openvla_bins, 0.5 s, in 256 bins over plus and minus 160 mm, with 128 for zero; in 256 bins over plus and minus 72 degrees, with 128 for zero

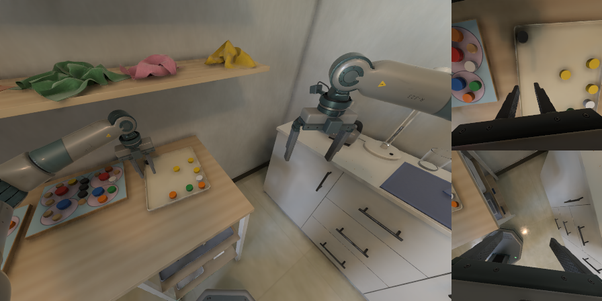R 277 21 507, 0 76 65, 100 1 -1, 128. L -355 101 684, 0 77 64, 86 -33 39, 40. Base. Camera 585, 0 -76 -65

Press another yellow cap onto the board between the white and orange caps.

128 128 128 128 128 128 255 187 109 166 128 128 128 80 128 128 128
